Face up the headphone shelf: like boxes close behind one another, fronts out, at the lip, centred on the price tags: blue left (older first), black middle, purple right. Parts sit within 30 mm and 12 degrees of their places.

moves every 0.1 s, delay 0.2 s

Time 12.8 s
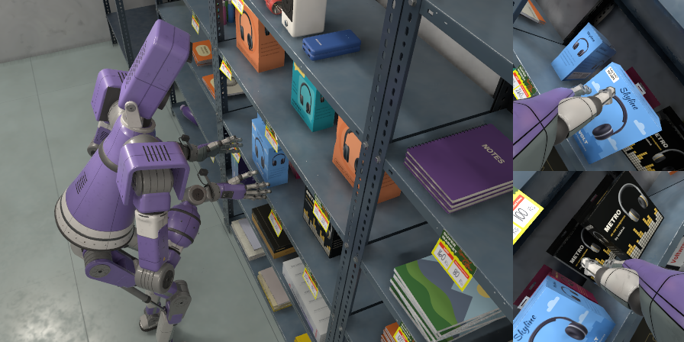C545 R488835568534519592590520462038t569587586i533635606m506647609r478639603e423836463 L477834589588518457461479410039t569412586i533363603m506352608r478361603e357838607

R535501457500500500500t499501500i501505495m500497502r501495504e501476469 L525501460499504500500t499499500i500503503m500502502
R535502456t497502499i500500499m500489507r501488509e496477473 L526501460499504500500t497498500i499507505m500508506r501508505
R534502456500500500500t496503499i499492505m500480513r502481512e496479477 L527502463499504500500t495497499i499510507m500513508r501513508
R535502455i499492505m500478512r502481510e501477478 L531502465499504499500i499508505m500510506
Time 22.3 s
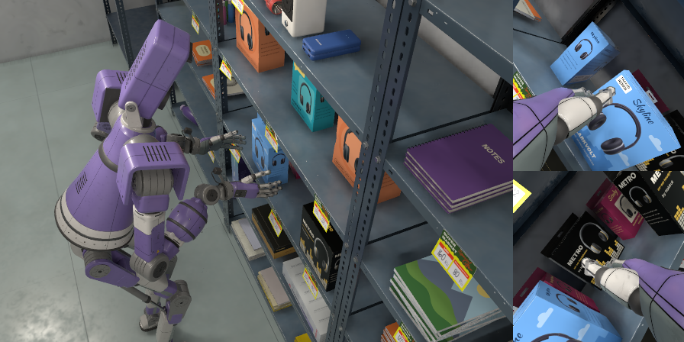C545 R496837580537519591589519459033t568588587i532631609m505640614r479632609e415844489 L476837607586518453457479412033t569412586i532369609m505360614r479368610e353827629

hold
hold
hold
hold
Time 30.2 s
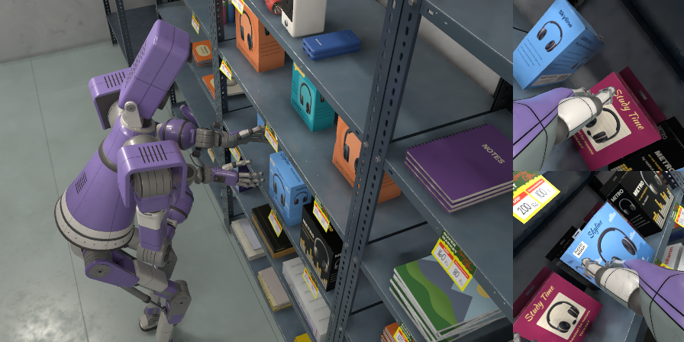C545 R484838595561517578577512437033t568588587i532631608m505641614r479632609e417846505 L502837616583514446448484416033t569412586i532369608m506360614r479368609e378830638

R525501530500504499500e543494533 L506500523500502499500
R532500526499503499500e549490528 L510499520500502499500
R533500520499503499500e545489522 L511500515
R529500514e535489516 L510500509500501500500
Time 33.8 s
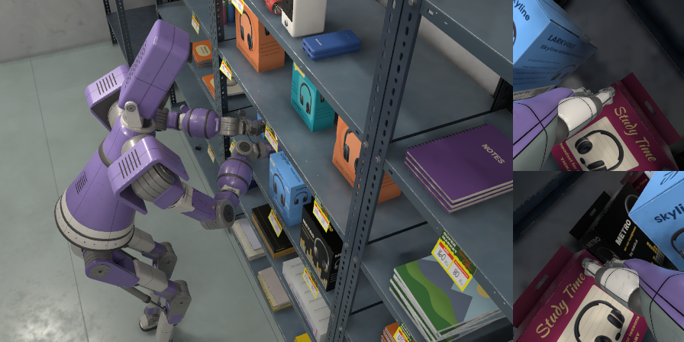C545 R536834620553517583583513445033t568588587i532632608m506640615r479633609e466829525 L529834628586514452454484413033t569412586i532368608m506359614r479367609e403826640

R510505511m500500499r501493506 L516505498r501508506e516502492
R500505508m499501499 L507506495i500509506e507502494
R496505506i500490507 L503506493e503502496
R496504506r501492505 L502504493e502501497
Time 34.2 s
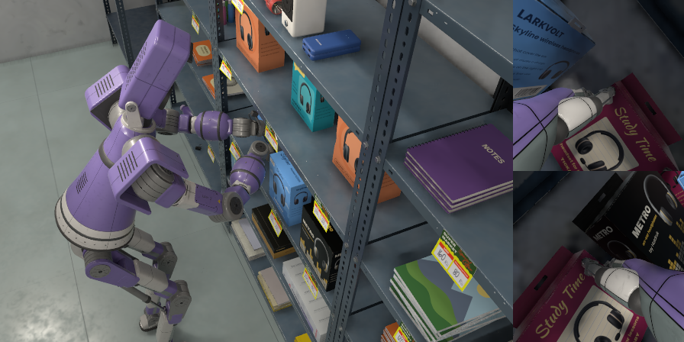C545 R544837623550517585585512448033t568588587i532632608m506640615r479633609e470825527 L537836630588514455457484411033t569412586i532369609m506360615r479368610e410827636

R497502503501498500500i500489507 L501502497500502499500r501507504e501500499
R499500500501499500500i499489507 L500500502500501499500e499499501
R503500495500500500500 L498500506500500500500i499507504m500502501e498499503
R505500492500501499500i499493504 L497500509500499500500i499505503m500500499r501504502e497499503
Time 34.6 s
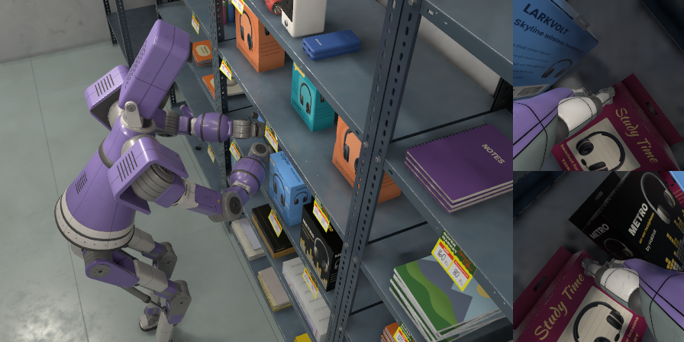C545 R544838622550517585584512448032t568588587i533628610m505641614r480630611e470825527 L536837631588514456458485411030t569412586i533371610m506362617r479371611e409828635

R504500494i499497502r500499500 L498500507i499502501m500497498r501501501e498499503
Ri500502499r499505496 Li500497498r500495497e499499502
Ri500508495r499507496 Li500494496m500497498r499494496
R500500500i500508495r499506497 Li501494496m500499499r499495497
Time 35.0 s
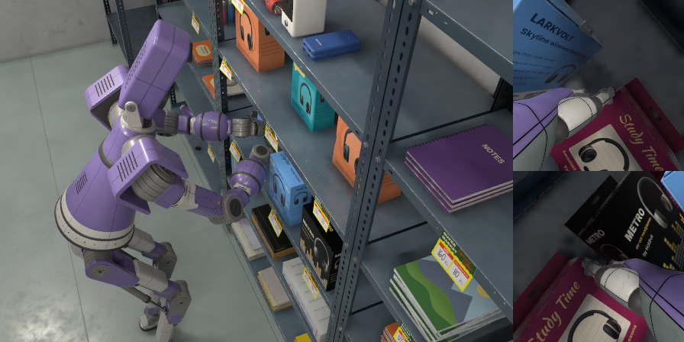C545 R546838619551517584584512447029t568588587i532623614m505641614r480626613e470826525 L536837634589514457459484410029t569412586i532375612m506360615r480373613e409828636

R498501499500501500500i500506496 L498500501
R488501496499503500500 L494500501i500498499
R476500495499505499500 L488500501500500499500
R466500498 L477500499
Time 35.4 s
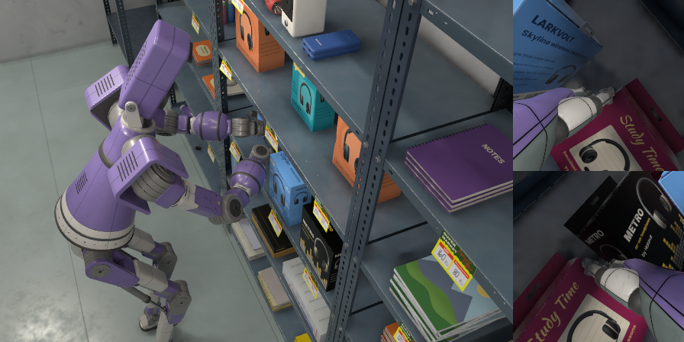C545 R544838619552517583583511445033t568588587i532631609m505641614r479633610e469827525 L535837634589514456458485410033t569412586i532369609m506359614r479368610e408828636

R462500504 L468499496
R462500512500498500500e486507504 L458500492e459503504
R463499519501495501500e491503507 L451501489500500501500e452501503
R468499523501493502500e499497508 L450500488e451502497
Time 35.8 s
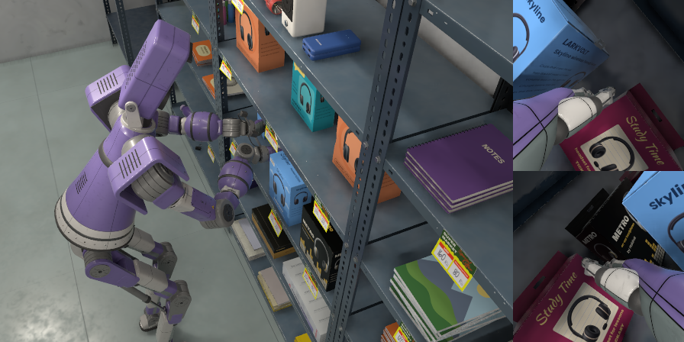C545 R529838621554517582582510444033t568588587i532631609m505641614r479633610e462832525 L521837633589514457459485410033t569412586i532369608m506359614r479368610e395830638

R469500526501492502500e506492510 L448500489499500501500e448501493
R471499526501492502500e511488511 L450500496499500501500
R471499527501491503500e511487513 L452501504499500501500
R471499529501490503500e507488514 L457500516499500501500e457485500
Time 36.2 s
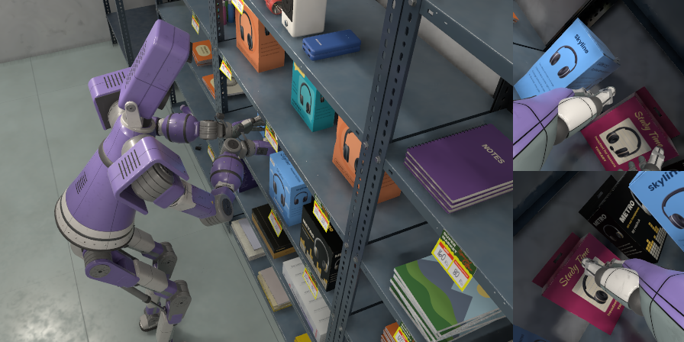C545 R515838632545517588587514453033t568588587i532631609m505641614r479633610e463829529 L500837630589515457459484410033t569412586i532369609m506359614r479368610e374829638

R472499529501490503500e499492515 L464500528499500501500
R472499528502490503500e493495515 L472500538500500501500
R473500527502491503500e491497515 L479501543500500502500e482477513
R478499522501493502500 L487500538
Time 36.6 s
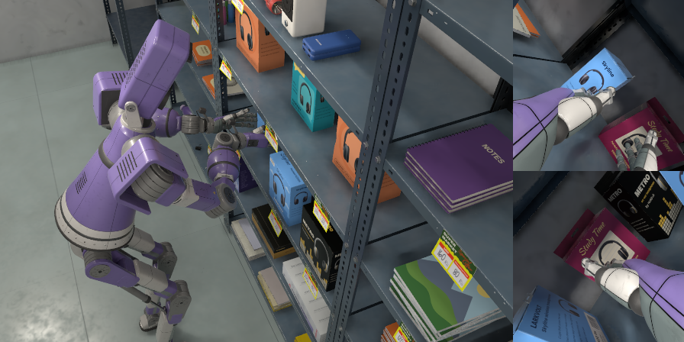C545 R503837645531516594592518466033t568588587i532631609m505641614r479633610e464825536 L484837642589517457460482410033t569412586i532369609m506359614r479368610e358820641

R484499517500494501500 L493500529499499501500
R491499509 L498500516
hold
L500500500
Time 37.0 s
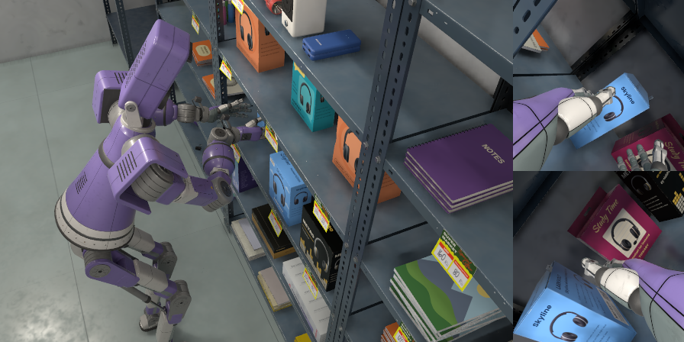C545 R496837653523516596594520474033t568588587i532631609m505641614r479632610e461824540 L481837654589518457461481410033t569412586i532369609m506359614r479368610e356815645

hold
R500500501 L500500501
R496500506501498501500 L503500508
R490500511501496501500 L507500515
R487500514501496501500 L513501517500500501500
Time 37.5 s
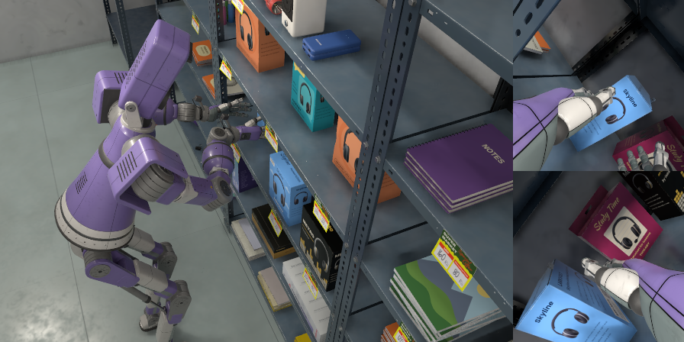C545 R495837654522515596595521475033t568588587i532631609m505641614r479632610e461824541 L482837656589518457461481410033t569412586i532369609m506359614r479368610e357815646

R487500514501496501500 L519500516
R489500512501496502500 L521500511500500501500
R491500510500496501500 L519500505
R493499510500497501500 L513500498500501501500
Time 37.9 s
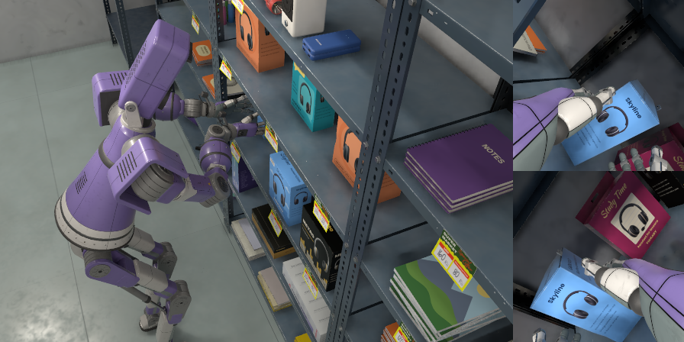C545 R490837660516514598595523481033t568588587i532631609m505641614r479632610e458823545 L489838661588518457461480410033t569412586i532369609m506359614r479368610e364813651

R493499509501497501500 L506500493499503500500
R495500508501497500500e494500505 L502500491499503500500
R496500507501497500500e494500504 L502499491499502500500
R497499505r500499500e496500503 L502499493500502500500
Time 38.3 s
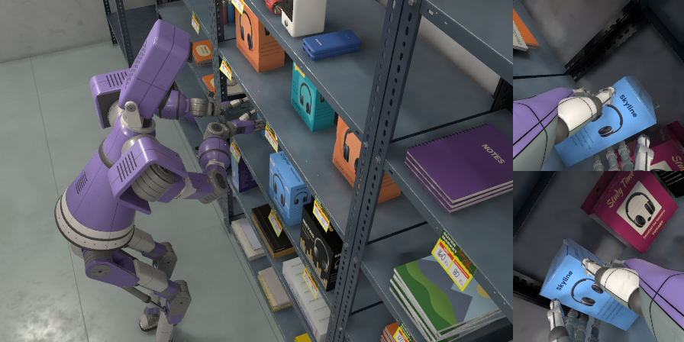C545 R488837664512513598596524485034t568588587i532632608m505642613r479633609e457822547 L492838660587519455458480411034t569412586i532368608m506359614r479367609e368813652

Li500503502
Ri500497502m500496503r500496502 Li500504503m500503502r500504503
Li500505504m500503503r500505503
R497499501i500496503m500495504r500495503 L501500495i500506505m500504503
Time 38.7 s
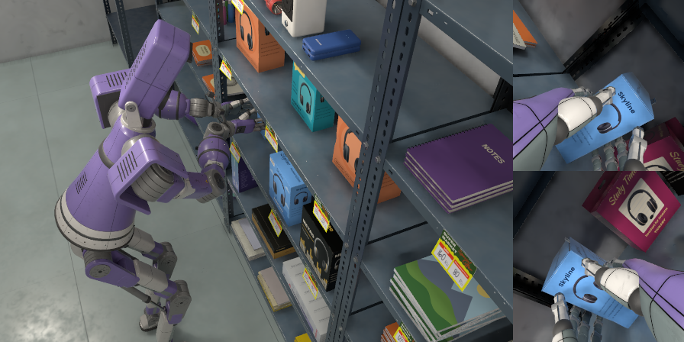C545 R488837664512513598596524485036t568588587i532634607m505643612r479635607e456822548 L493838659587519454458480411036t569412586i532366606m506357612r479365607e368813652

R493499493i500496503e507504491 L497500486r500506504
R488499482m500495505r501495504e514508481 L492500475499501499500i500507505m500504503
R482499469501497500500i500495504m500494505e518512470 L487500462i500507505m500504503
R478499461r500495504e515515463 L483499453i500507505r500506504
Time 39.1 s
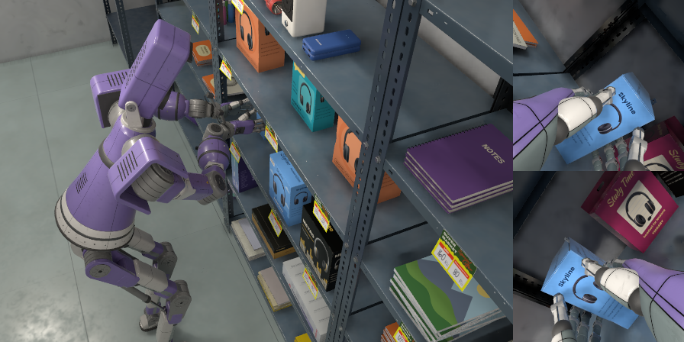C545 R486837660512514598596524485035t568588587i533633607m506643613r479634607e458824544 L491838655587519455459480411035t569412586i532367607m506358613r479366608e365815650

R475499457501496501500m500493504r500495505e508518458 L481499448i500507505m500504503e478512476
R474499456i499495504m500494504r500495504e493525456 L481499448499501499500r499505504e479512474
R474499457m500493505r500494505e478529455 L481499449i500507505e480513471
R476499459e471527456 L482499451r499506505
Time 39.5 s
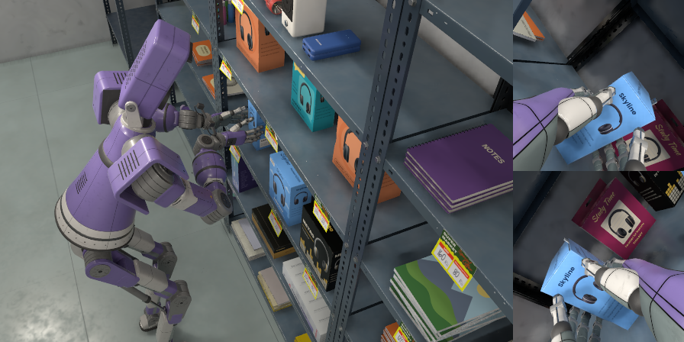C545 R477837642511514598596524486034t568588587i533632607m506642613r479633609e460832527 L482838637588519457460480410034t569412586i532368607m506359614r479367608e355821639

R481498468502496501500i499494504e479517465 L486499460i500508506m500504503
R486499478 L491500471
R493499487501498500500 L495500486499502499500i500508506r500507505
R498499492501499500500m500493505 L497500498499501500500m500503503
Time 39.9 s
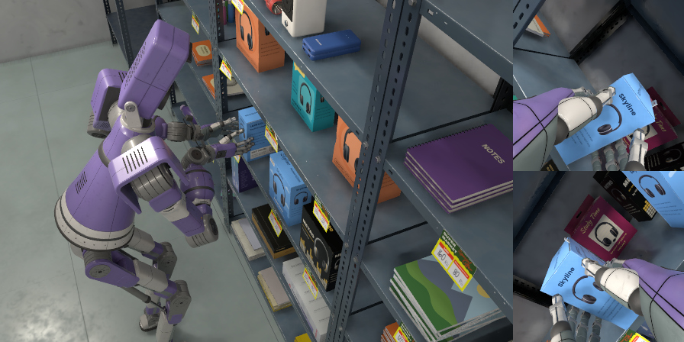C545 R469837627510514598596524487033t568588587i532631608m506641614r479632609e450840512 L474837623588519458461480410033t569412586i532368608m506359614r479367609e348825628

R503500492501500500500 L497500508500499500500
R505500490500501500500m500496503r501497501 L496500511500499500500m500499500
R504500492i500502499m500499501r501501499 L497500508500499500500i500501500m500498498r500499499
R502500496i501504497m500504497r500504497 L499500504i500495496m500498498r500495497
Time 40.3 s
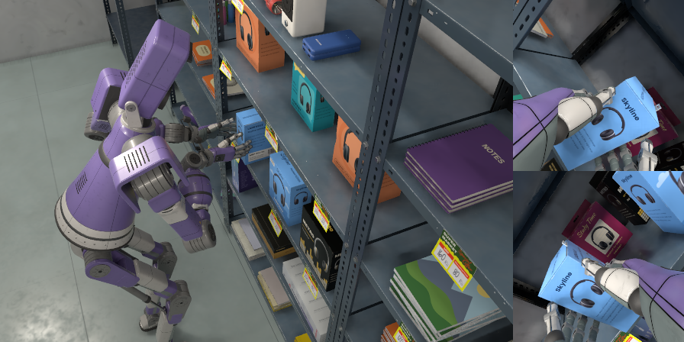C545 R470837623512514598596524485028t568588587i532626611m505635618r479628613e449841509 L473837625589519459463480409029t569412586i532375613m506362617r479373613e346824627

Rm500505496 Li500494496
Rr500503498 Li500495497m500499499r500497498
R500500499i500501499 L499500500
R501500490500501500500m500501499e502500492 L497501501i500499499
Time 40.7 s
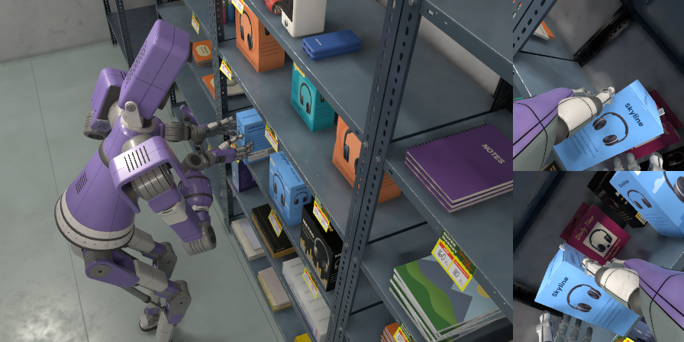C545 R470837622512514598596524485032t568588587i532630609m505639615r479631610e449841508 L472837626589519459463480409032t569412586i532370609m506360615r479368610e346824628

R502500479499503499500 L494503502
R503500468499504499500e487505473 L493504502500501500500
R503500461499505500500e474508465 L492504502
R504501456499506499500e472505461 L494505501
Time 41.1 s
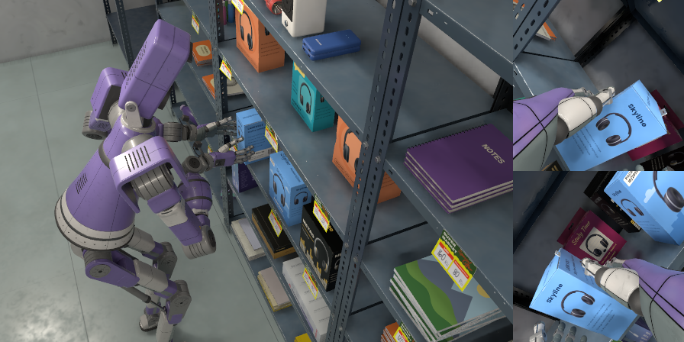C545 R471837614515515598596523482033t568588587i532631608m505640614r479632610e447842501 L470838626589519459463480409033t569412586i532369608m506360614r479368610e344823627

R504501456499506499500e482500462 L496505500500501499500
R505501456499506499500e491496462 L498506499
R504500460499506499500e495493466 L499505499499501500500
R503500468499505499500 L500504499
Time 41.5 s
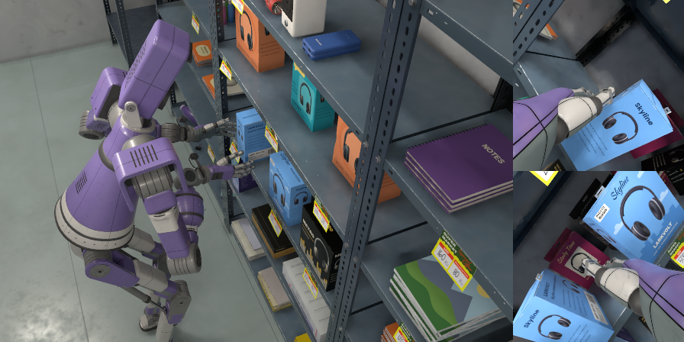C545 R472837595523517596594522473033t568588587i532631608m505640614r479632610e439843485 L468841627589519458461480410033t569412586i532369608m506360614r479368610e342822626

R502500477499503500500 L501503499
R502501488500502500500
R501501496500501500500
hold
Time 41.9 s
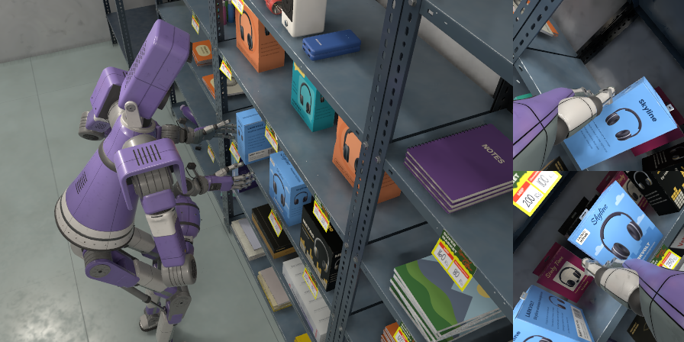C545 R473837585528518594593521468033t568588587i532631608m505640614r479632610e437840476 L469842626588519457461479410033t569412586i532369608m506360614r479368610e343823625

hold
R501500492500501500500 L500501499
R502500483500502500500 L501502498
R502500476499503499500e500492480 L502502497500501500500
R503500474499504499500e501490478 L504503497
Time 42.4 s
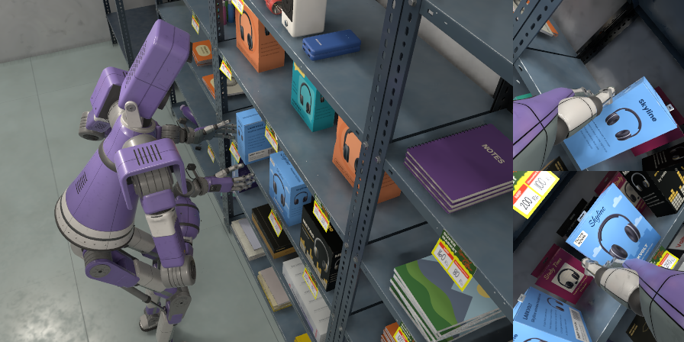C545 R473837582529518594592521467033t568588587i532631608m505640614r479632610e436839473 L469842626588519457461479410033t569412586i532369608m506360614r479368610e343823625

R503500476499503500500 L504503497
R502500481499502500500 L504502496
R501501489500502500500 L504501492
L505501487
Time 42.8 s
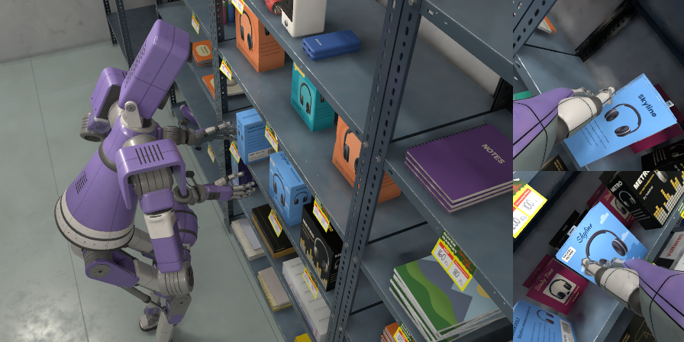C545 R474837572533520592591520463033t568588587i532631608m505640614r479632610e436835464 L470843624588519456460479411033t569412586i532369608m506360614r479368610e344824624

R500500500500500500500 L505500480
L505500476e505510487
L507500471e506511485
L509500470
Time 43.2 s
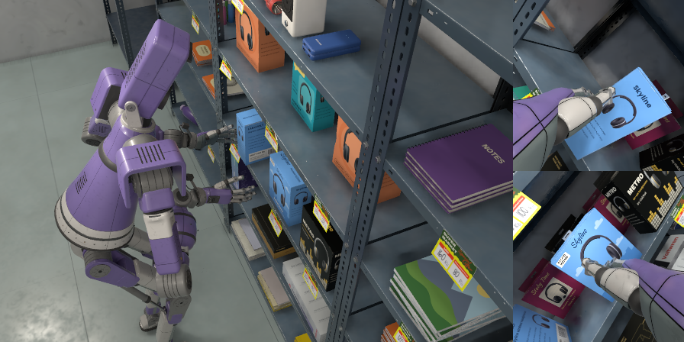C545 R474838570535520592590520462033t568588587i532631608m505640614r479632610e435835463 L472844618588519456460479411033t569412586i532368608m506360614r479368610e346828620

L511500471i500501501
L512500472
L515499473
L517500474e518514484
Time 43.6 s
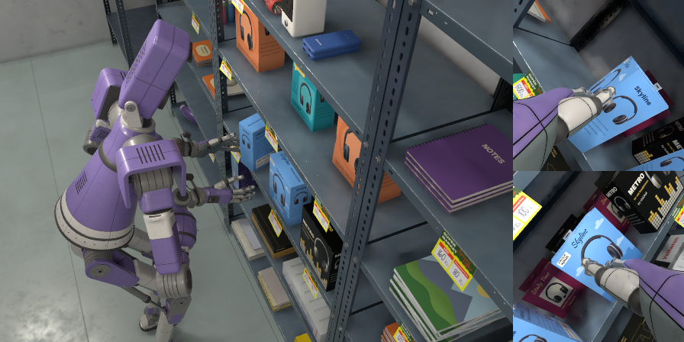C545 R474838570534519592590520462033t568588587i532631608m505640614r479632610e435835463 L475844605588519457460479411033t569412586i532368608m506359614r479368610e350834610

L519500476
L520500477
L522500478
L524500480
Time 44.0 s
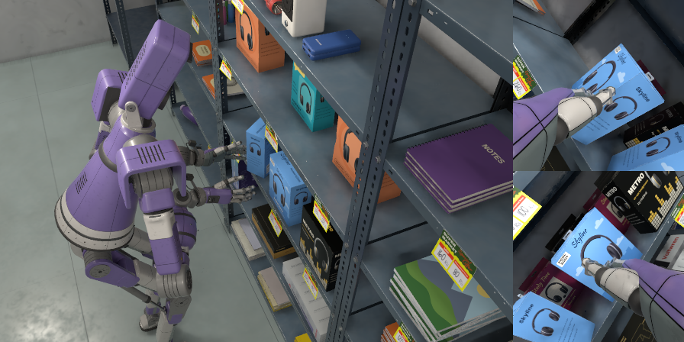C545 R474838570534520592590520462033t568588587i532631608m505640614r479632610e435835463 L482843594588519457460479411033t569412586i532369609m506359614r479368610e358840602

L526500482e527509489
L527500484e530508498
L528500487e531507504
L528501489e531506503
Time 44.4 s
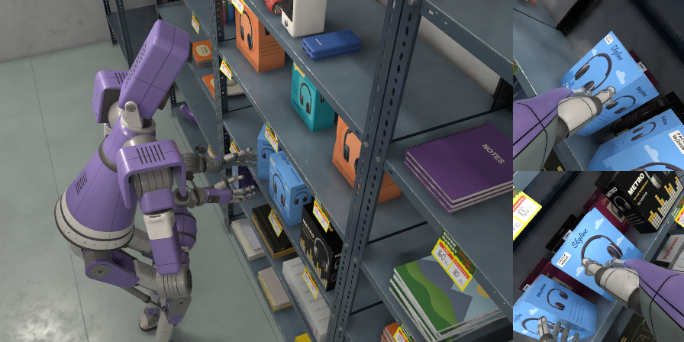C545 R474837570535519592590520462033t568588587i532631608m505640614r479632610e435835463 L492843586588518457460479411033t569412586i532369609m505359614r479368610e369844596

L529500491e533504506
L529500492e533502507
L528500495e530501504
L525500498
